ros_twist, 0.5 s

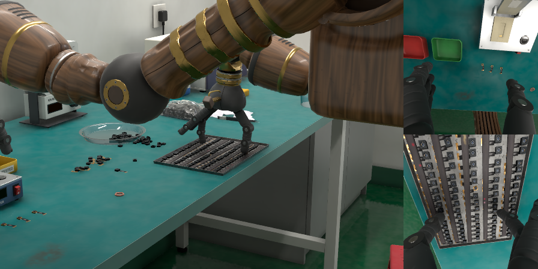R 543 -384 24, 8 0 -100, 100 1 8, 95, tips 0 -57 145, 23 103 129, 0 55 147, -23 103 129. L 698 238 137, 0 0 -100, 0 -100 0, 126, tips 0 76 145, 23 -74 147, 0 -74 147, -23 -74 147. Camera -157 994 485, 46 -84 -28, -88 -48 0

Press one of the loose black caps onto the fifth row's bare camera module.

right_twist: {linear: {x: 0.002, y: 0.000, z: 0.067}, angular: {x: 0.00, y: 0.00, z: 0.00}}
right_gripper: {position: 0.095}
right_thumb: {thumb_x: 0.000, thumb_y: -0.002, thumb_z: -0.001}
right_index: {index_x: 0.000, index_y: 0.000, index_z: 0.000}
right_middle: {middle_x: 0.000, middle_y: 0.000, middle_z: 0.000}
right_ring: {ring_x: 0.000, ring_y: 0.000, ring_z: 0.000}
left_twist: {linear: {x: 0.000, y: 0.000, z: 0.000}, angular: {x: 0.00, y: 0.00, z: 0.00}}
left_gripper: {position: 0.126}
left_thumb: {thumb_x: 0.000, thumb_y: 0.000, thumb_z: 0.000}
left_index: {index_x: 0.000, index_y: 0.000, index_z: 0.000}
left_middle: {middle_x: 0.000, middle_y: 0.000, middle_z: 0.000}
left_ring: {ring_x: 0.000, ring_y: 0.000, ring_z: 0.000}
